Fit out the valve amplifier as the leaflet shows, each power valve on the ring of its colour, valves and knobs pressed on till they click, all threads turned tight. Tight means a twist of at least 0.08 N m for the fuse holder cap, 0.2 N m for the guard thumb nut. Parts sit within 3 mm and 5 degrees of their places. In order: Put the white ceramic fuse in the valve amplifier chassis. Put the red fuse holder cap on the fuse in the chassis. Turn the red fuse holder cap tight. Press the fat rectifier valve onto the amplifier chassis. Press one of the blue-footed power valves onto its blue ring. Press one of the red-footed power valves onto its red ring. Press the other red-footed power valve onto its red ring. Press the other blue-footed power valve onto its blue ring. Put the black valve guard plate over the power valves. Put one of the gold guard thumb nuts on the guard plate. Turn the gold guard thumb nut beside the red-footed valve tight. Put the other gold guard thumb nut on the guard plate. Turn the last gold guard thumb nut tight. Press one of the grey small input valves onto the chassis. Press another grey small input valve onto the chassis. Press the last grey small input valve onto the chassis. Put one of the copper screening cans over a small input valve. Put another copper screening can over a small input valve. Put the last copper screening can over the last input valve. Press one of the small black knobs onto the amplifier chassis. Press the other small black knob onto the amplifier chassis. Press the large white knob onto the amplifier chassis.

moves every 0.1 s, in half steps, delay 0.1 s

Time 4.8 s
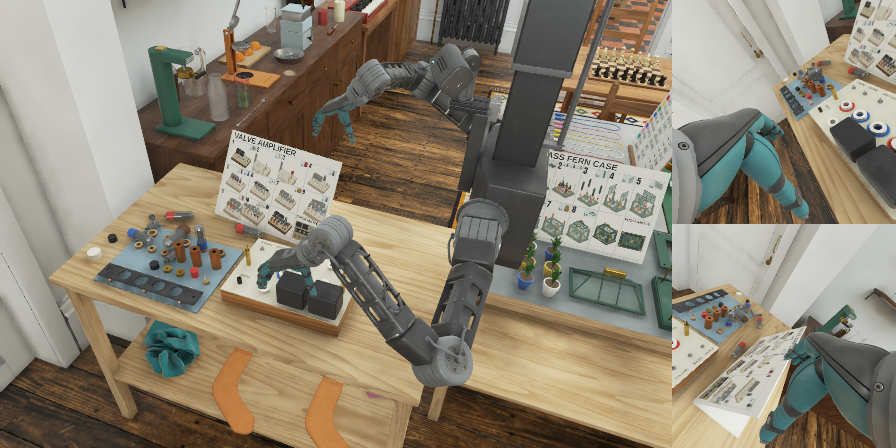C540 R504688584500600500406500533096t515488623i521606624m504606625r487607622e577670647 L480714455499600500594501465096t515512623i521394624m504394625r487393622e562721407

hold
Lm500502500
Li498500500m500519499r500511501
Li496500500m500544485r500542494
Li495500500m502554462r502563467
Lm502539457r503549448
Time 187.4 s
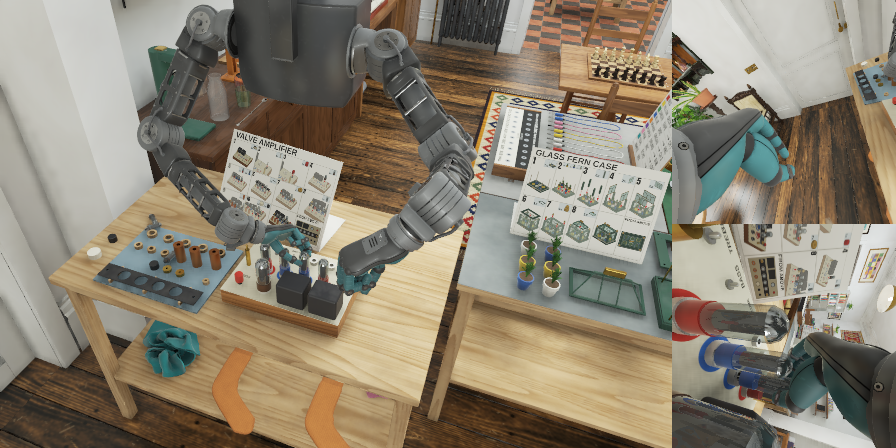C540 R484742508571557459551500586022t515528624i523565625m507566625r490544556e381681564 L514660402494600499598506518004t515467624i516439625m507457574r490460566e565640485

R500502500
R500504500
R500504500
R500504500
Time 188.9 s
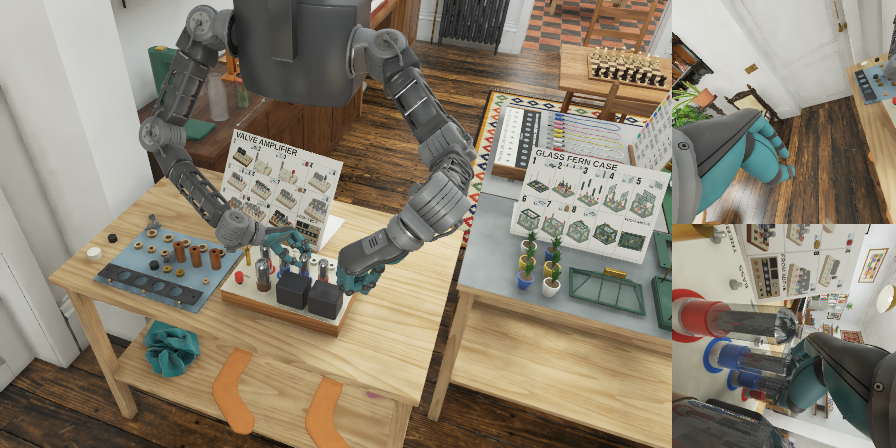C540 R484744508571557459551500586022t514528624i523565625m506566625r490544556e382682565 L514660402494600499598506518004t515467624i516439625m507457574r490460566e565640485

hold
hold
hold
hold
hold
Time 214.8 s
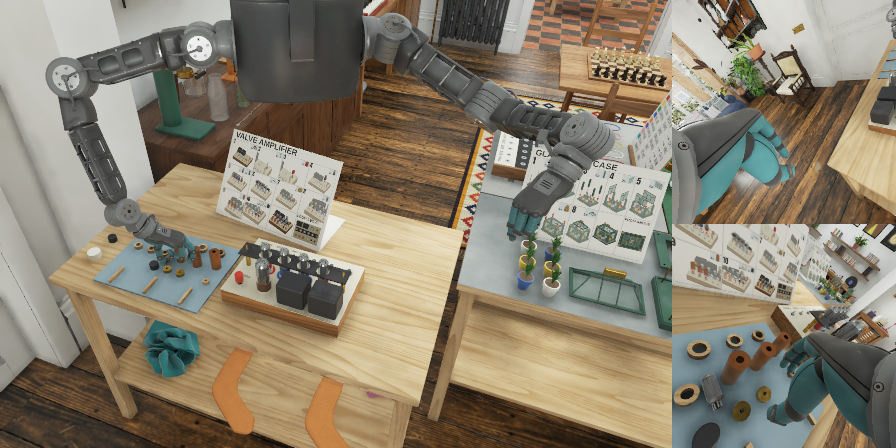C540 R390760520501600499598499518061t514509624i524584625m506585625r490540566e341634548 L597660443495600496577506564004t515467624i516439625m507457574r490460566e601640540

R500516500500500500500
hold
R500500500
hold
Rt501505500i500495500m500494500
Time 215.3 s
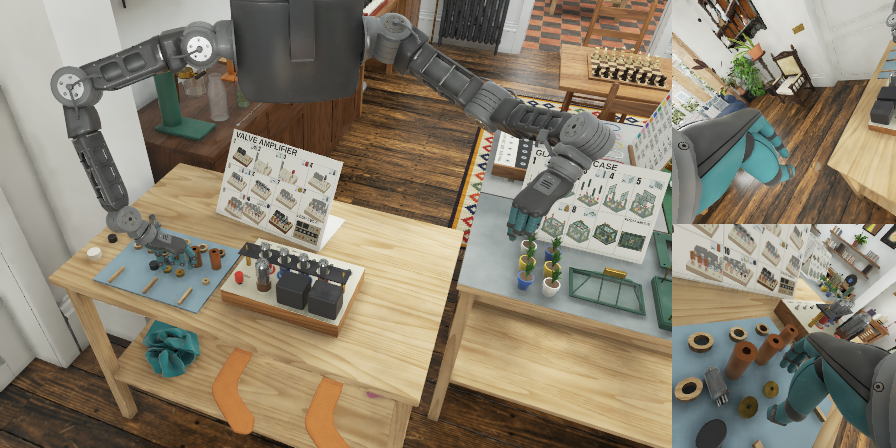C540 R390765520501600500599499517061t514509624i524584625m506585625r490540566e342638547 L597660443495600496577506564004t515467624i516439625m507457574r490460566e601640540

Rm500490500
Rt500505500i500495500m500495500
Rt500504500i500495500m500495500
Rt500504500i500495500
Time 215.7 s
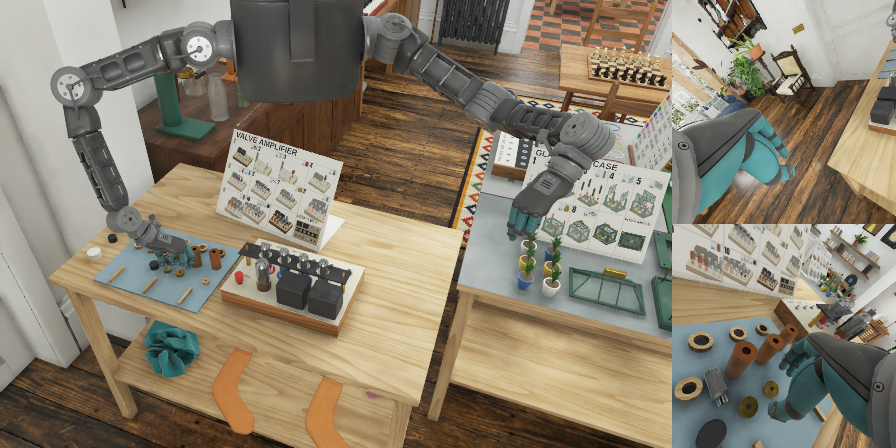C540 R390765520501600500599499517049t515514624i524579625m506577625r490540566e342638547 L597660443495600496577506564004t515467624i516439625m507457574r490460566e601640540

Rt500504500
Ri500499500m500498499
Rt501510498i500495499m500495498r500500498
Rt500503500i500498500m500498500r500500501
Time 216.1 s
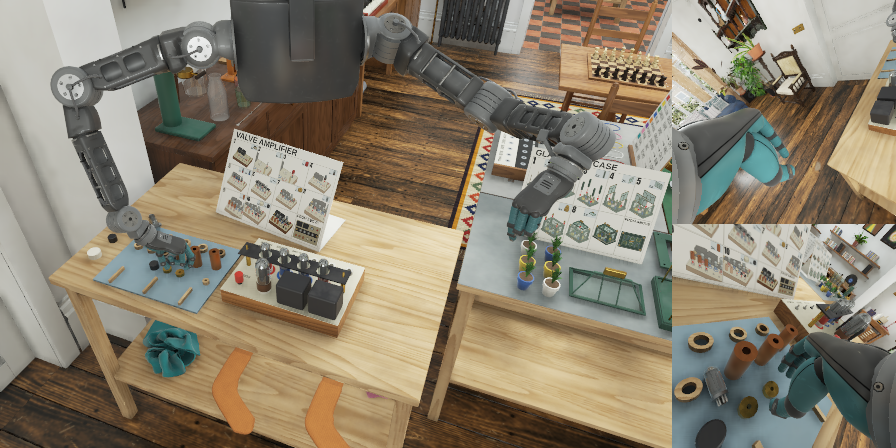C540 R390765520501600500599499517040t515519624i524575625m506573625r490540566e342638547 L597660443495600496577506564004t515467624i516439625m507457574r490460566e601640540

R501508502t500499501i500501501m500502501r500500501
R502516503t499496501i500502501e505510492
R503528505501498502500i500501500
R503532501
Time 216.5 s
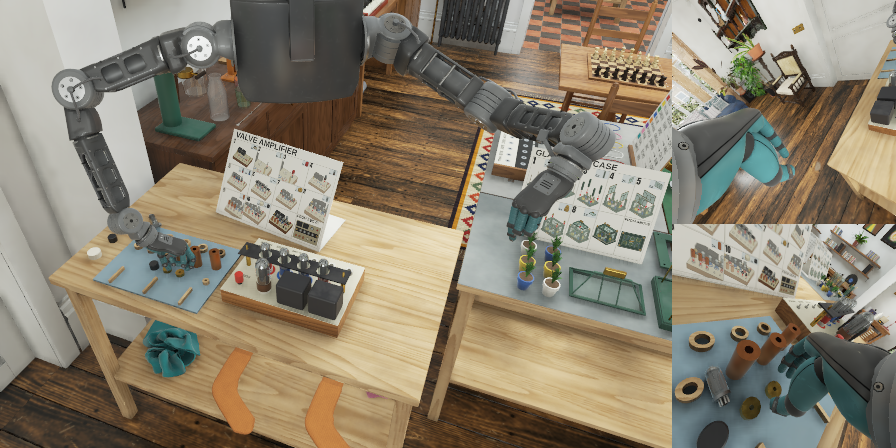C540 R390767521501600500599499517039t515520625i524574626m506574625r490540566e342639547 L597660443495600497577506564004t515467624i516439625m507457574r490460566e601640540

R502530503
R501522502
hold
R499502498
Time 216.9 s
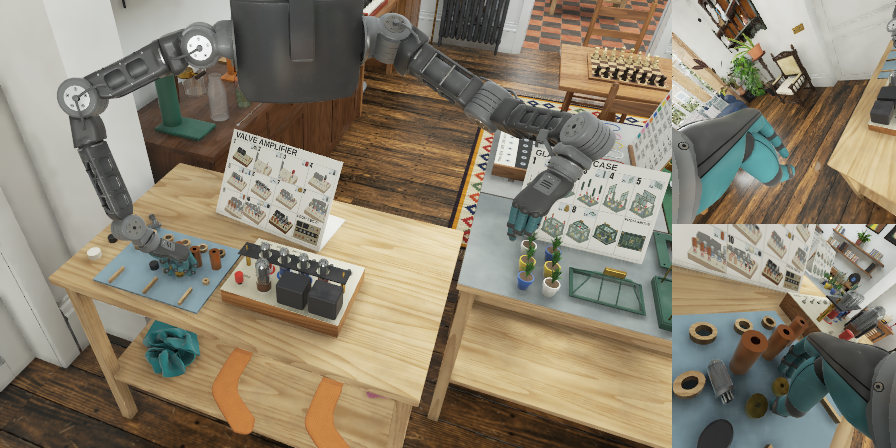C540 R391773521500600500598500518040t515519624i524574625m506574625r490540566e344644546 L597660443495600496577506564004t515467624i516439625m507457574r490460566e601640540

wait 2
R500500500t500506500i500495500m500495500
hold
Rt500505500i500495500m500495500
Rt500504500i500495500m500495500
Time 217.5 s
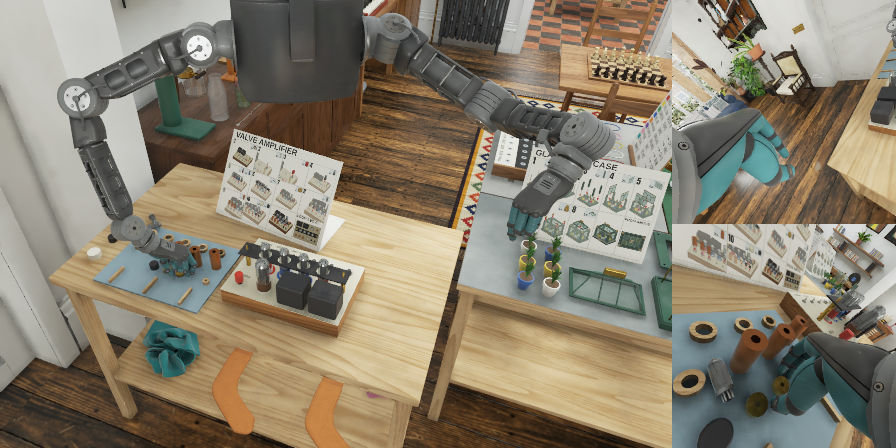C540 R391773521500600500598500518032t515524624i524570625m506570625r490540566e345645546 L597660443495600496577506564004t515467624i516439625m507457574r490460566e601640540

Rt500504500i500495500m500495500
Rt500504500i500495500m500495500
Rt500505500i500495500m500495500
Rt500499500i500494500m500499500
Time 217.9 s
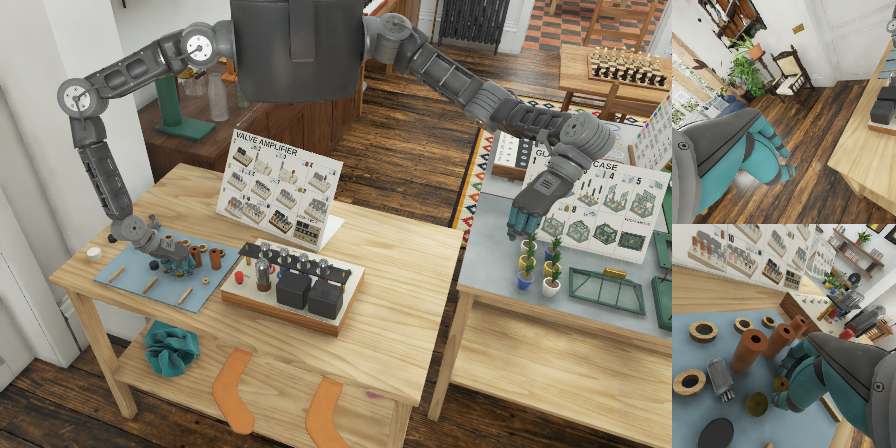C540 R391773521500600500598500518022t515528625i524565626m506565626r490540566e345645546 L597660443495600496577506564004t515467624i516439625m507457574r490460566e601640540

Rt500506498i500497499m500497498r500500499
Rt501514496i499496498m500494497r500500497
Rm500495498
Rr500500497
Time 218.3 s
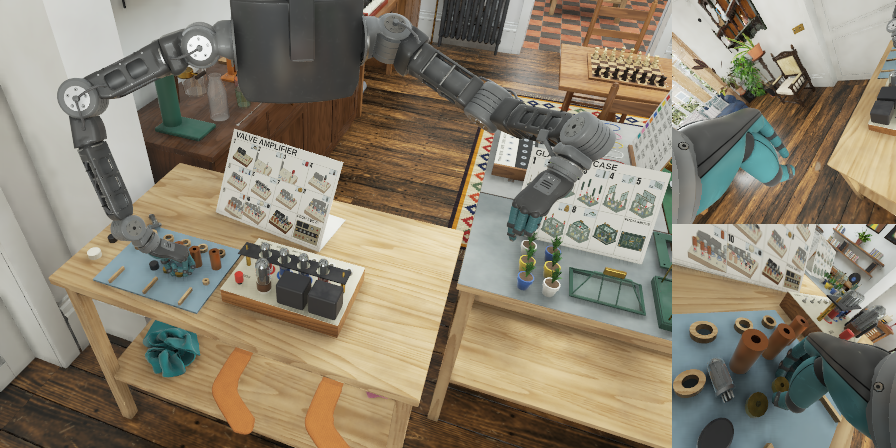C540 R390773521500600500598500518020t515528624i524563625m506563625r490540565e345645546 L597660443495600496577506564004t515467624i516439625m507457574r490460566e601640540

Ri499494499m500494498r500500497
hold
Ri499494498m500493498r500500497
hold
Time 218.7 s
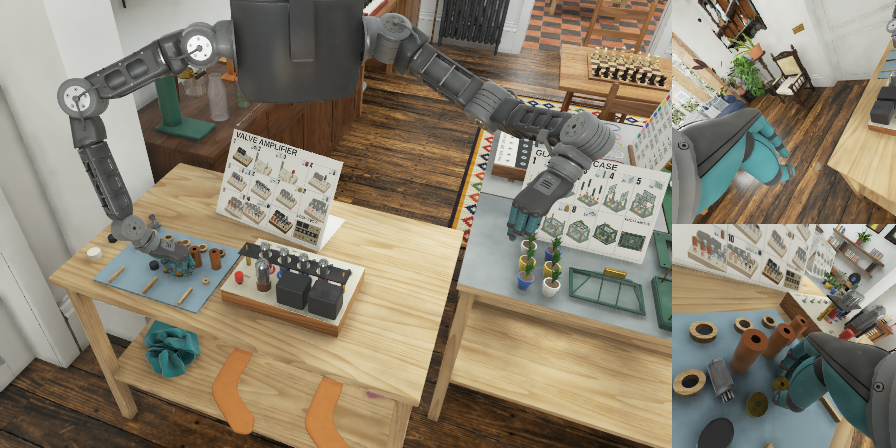C540 R391773521500600500598500518019t515529624i524563626m506564625r490540561e345645546 L597660443495600496577506564004t515467624i516439625m507457574r490460566e601640540

R500494500t501513497r500501497
R500484500
R500468500
R502454499500498500500m499493497r500501498
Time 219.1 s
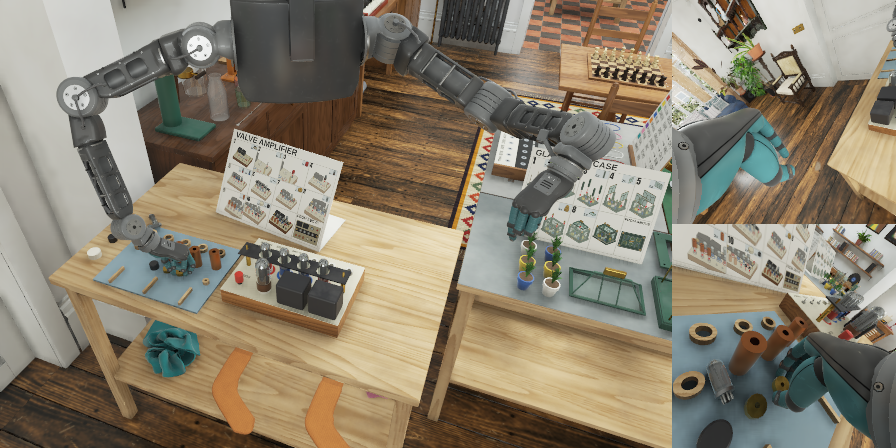C540 R391771521500600500598500518019t515529624i524563625m507564626r490541558e344643546 L597660443495600496577506564004t515467624i516439625m507457574r490460566e601640540

R516442500500490500500
R533436501500480500500
R553434503500468500500
R569438503502456499500t501513496r500501500
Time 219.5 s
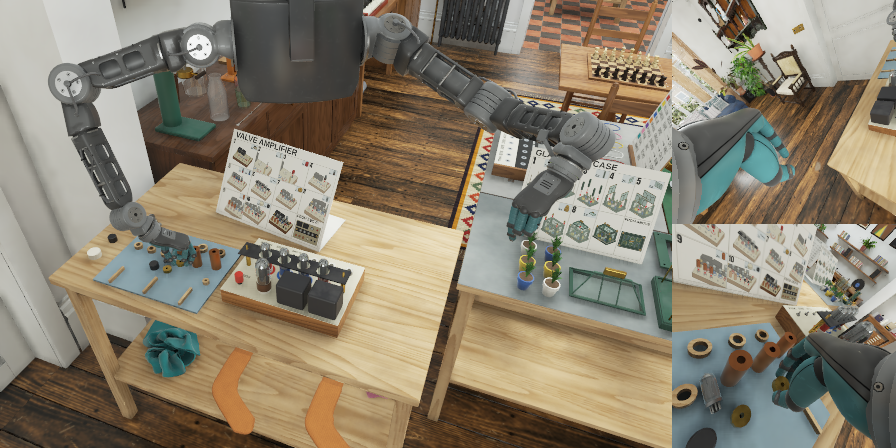C540 R394760521500600500597500525019t515529625i524563625m506563625r490542556e341635546 L597660443495600496577506564004t515467624i516439625m507457574r490460566e601640540

R583446502502448499500t501514496i499494498
R593452503500442500500t502515495i499493498m500493497
R595454504500440500500t502516495m500492497
R597454503500440500500t502517495i498492498e531546454
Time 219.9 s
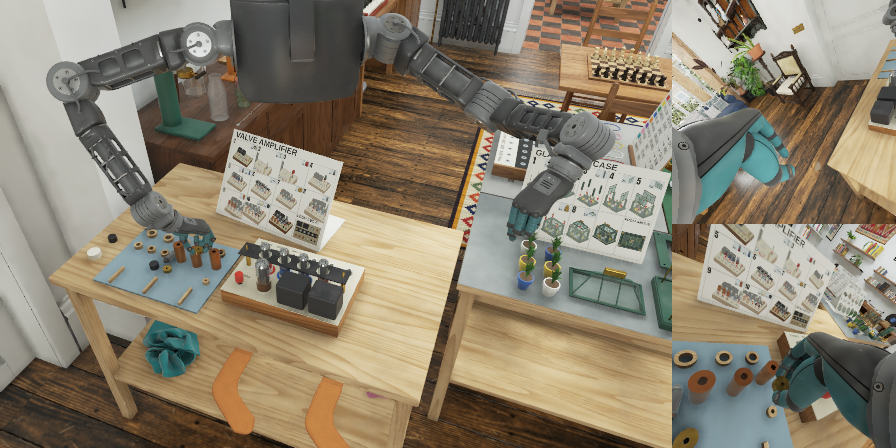C540 R410748522500600500582500558018t515530624i524563625m506563625r490543556e343636543 L597660443495600496577506564004t515467624i516439625m507457574r490460566e601640540

R596452501500440500500
R594454502501440502500t501516495m500491496
R586466505503444501500
R576480504502452499500
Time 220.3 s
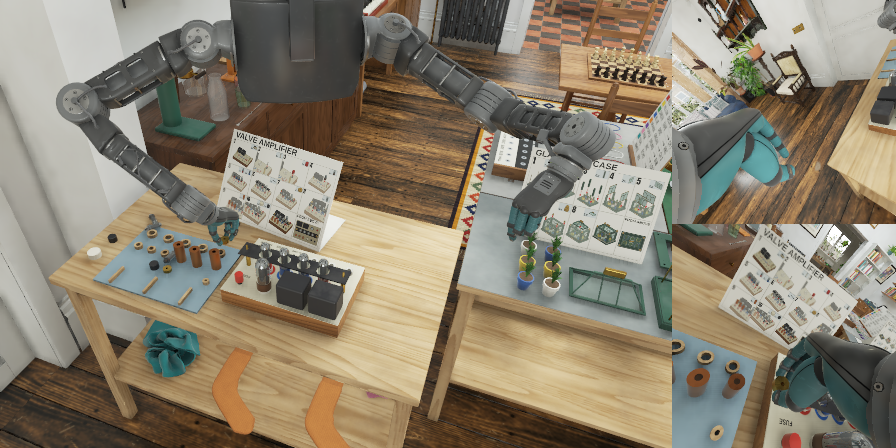C540 R430738523500600499549501587018t516530624i523563625m506563625r490543556e350647533 L597660443495600496577506564004t515467624i516439625m507457574r490460566e601640540

R558496503500464500500
R540508502500474500500
R522514501501486502500
R507518500500494500500
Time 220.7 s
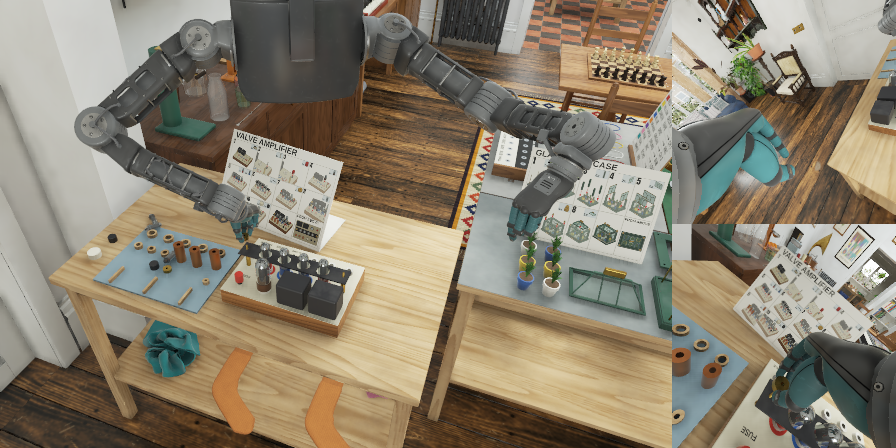C540 R443736523500600499523501597018t516530624i523563625m506563625r490543556e362656524 L597660443495600497577506564004t515467624i516439625m507457574r490460566e601640540

R501512502
hold
hold
R499500498
